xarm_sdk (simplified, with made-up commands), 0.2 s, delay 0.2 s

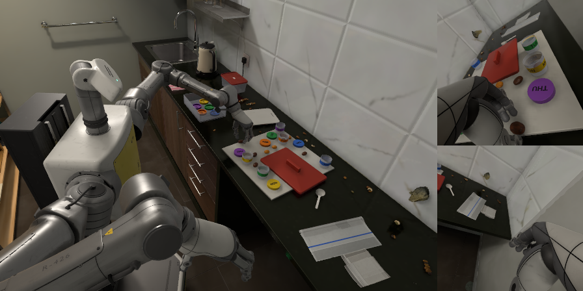R 402 -379 316, 0 0 -100, 100 0 0, 104, tips 9 -10 133, 25 112 135, 6 113 135, -11 113 131. L 539 439 34, 1 -1 -100, -82 57 -1, 30, tips 15 -28 134, 26 -74 136, 7 -74 136, -11 -43 71. Base. Camera 389 -676 855, 3 79 -61, 100 0 4
right.set_servo_cartesian([402.0, -378.8, 316.0, 179.9, 0.1, 90.1])
right.set_gripper_position(850)
right.move_thumb(8.8, -10.0, 133.1)
right.move_index(24.9, 112.3, 134.9)
right.move_middle(6.5, 112.7, 135.3)
right.move_ring(-11.4, 113.1, 131.3)
left.set_servo_cartesian([539.4, 439.0, 34.5, -179.5, -0.1, -125.0])
left.set_gripper_position(246)
left.move_thumb(14.8, -27.5, 134.4)
left.move_index(25.8, -74.0, 135.6)
left.move_middle(6.9, -73.6, 135.5)
left.move_ring(-11.0, -43.2, 70.9)
base.move(0.0, 0.0, 0.0)

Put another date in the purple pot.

right.set_servo_cartesian([401.7, -379.1, 315.9, 180.0, 0.0, 90.1])
right.move_index(24.9, 112.2, 134.9)
left.set_servo_cartesian([539.1, 439.2, 24.0, -179.5, 0.0, -125.0])
left.set_gripper_position(145)
left.move_thumb(15.8, -33.5, 134.4)
left.move_index(25.9, -66.9, 135.6)
left.move_middle(6.9, -66.9, 135.6)
left.move_ring(-11.1, -43.2, 71.0)
